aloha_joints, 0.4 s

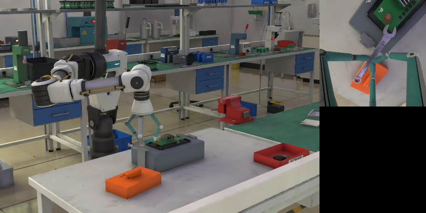R joints 87 55 -74 94 -90 98 -147, 544 -242 105, -3 8 -100, 100 9 -2, 8, tips 0 -16 167, 3 5 167, -8 5 165. Torso joints 280. Base. Camera 1726 -1413 671, -67 71 -23, 73 68 -1
[1.519, 0.964, -1.299, 1.640, -1.574, 1.702, -2.565, 0.05, 0.000, -0.016, 0.167, 0.003, 0.005, 0.167, -0.008, 0.005, 0.165, 0.280, 0.000, 0.000, 0.000]

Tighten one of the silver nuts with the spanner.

[1.486, 0.914, -1.309, 1.578, -1.571, 1.686, -2.807, 0.00, 0.000, -0.006, 0.161, 0.001, -0.004, 0.163, -0.008, 0.002, 0.165, 0.280, 0.000, 0.000, 0.000]
